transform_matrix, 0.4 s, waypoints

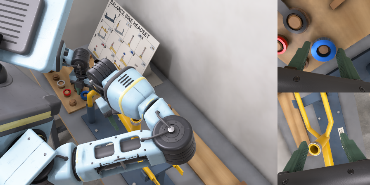R 382 -219 335, 18 -27 -95, -92 31 -26, 65. L 533 190 43, 1 -1 -100, 39 -92 1, 53. Base. Camera -160 -758 1276, 51 46 -73, 68 -73 2
right matrix: -0.361 -0.916 0.177 0.382 -0.912 0.306 -0.274 -0.219 0.196 -0.261 -0.945 0.335; gripper: 0.065
left matrix: 0.920 0.392 0.011 0.533 0.392 -0.920 -0.005 0.190 0.008 0.009 -1.000 0.043; gripper: 0.053
base: 0.000 0.000 0.000

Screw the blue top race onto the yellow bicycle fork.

right matrix: -0.361 -0.916 0.177 0.381 -0.912 0.306 -0.274 -0.219 0.196 -0.260 -0.945 0.335
left matrix: 0.918 0.396 0.011 0.533 0.396 -0.918 -0.005 0.190 0.008 0.009 -1.000 0.049; gripper: 0.036
